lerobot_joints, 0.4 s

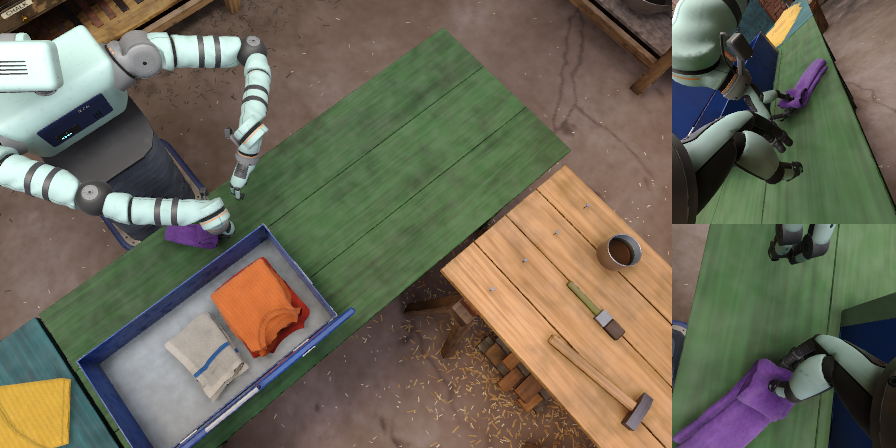R joints 103 -6 -75 25 119 -103 31, 532 108 22, -38 -51 -77, 47 61 -64, 9, tips 13 29 104, 18 50 105, 3 52 105. L joints 40 71 -21 113 111 -77 2, 493 250 72, 1 0 -100, -51 86 -1, 24, tips 13 -21 104, 18 -58 106, 3 -58 105. Torso joints 158. Base. Camera 1084 82 1470, -23 21 -95, 63 77 2
{"right_j1.pos": 102.9, "right_j2.pos": -6.2, "right_j3.pos": -75.4, "right_j4.pos": 24.5, "right_j5.pos": 118.6, "right_j6.pos": -102.6, "right_j7.pos": 30.6, "right_grip.pos": 11, "right_thumb_x.pos": 13.3, "right_thumb_y.pos": 29.2, "right_thumb_z.pos": 103.6, "right_index_x.pos": 17.8, "right_index_y.pos": 49.9, "right_index_z.pos": 104.8, "right_middle_x.pos": 3.1, "right_middle_y.pos": 51.7, "right_middle_z.pos": 104.8, "left_j1.pos": 40.2, "left_j2.pos": 71.1, "left_j3.pos": -20.6, "left_j4.pos": 113.5, "left_j5.pos": 110.6, "left_j6.pos": -77.2, "left_j7.pos": 1.8, "left_grip.pos": 30, "left_thumb_x.pos": 12.6, "left_thumb_y.pos": -21.1, "left_thumb_z.pos": 104.2, "left_index_x.pos": 18.2, "left_index_y.pos": -57.7, "left_index_z.pos": 105.8, "left_middle_x.pos": 3.5, "left_middle_y.pos": -58.1, "left_middle_z.pos": 105.0, "t1.pos": 158.4, "forward.pos": 0.0, "left.pos": 0.0, "turn_left.pos": 0.0}

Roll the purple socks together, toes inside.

{"right_j1.pos": 102.3, "right_j2.pos": -3.2, "right_j3.pos": -75.6, "right_j4.pos": 30.6, "right_j5.pos": 118.0, "right_j6.pos": -101.4, "right_j7.pos": 32.9, "right_grip.pos": 0, "right_thumb_x.pos": 14.1, "right_thumb_y.pos": 37.9, "right_thumb_z.pos": 100.6, "right_index_x.pos": 16.9, "right_index_y.pos": 44.2, "right_index_z.pos": 102.9, "right_middle_x.pos": 3.2, "right_middle_y.pos": 49.1, "right_middle_z.pos": 103.7, "left_j1.pos": 40.2, "left_j2.pos": 71.0, "left_j3.pos": -20.7, "left_j4.pos": 113.5, "left_j5.pos": 110.6, "left_j6.pos": -77.3, "left_j7.pos": 1.9, "left_grip.pos": 30, "left_thumb_x.pos": 12.5, "left_thumb_y.pos": -20.9, "left_thumb_z.pos": 104.2, "left_index_x.pos": 18.1, "left_index_y.pos": -57.6, "left_index_z.pos": 105.7, "left_middle_x.pos": 3.5, "left_middle_y.pos": -58.2, "left_middle_z.pos": 105.3, "t1.pos": 158.4, "forward.pos": 0.0, "left.pos": 0.1, "turn_left.pos": 0.0}
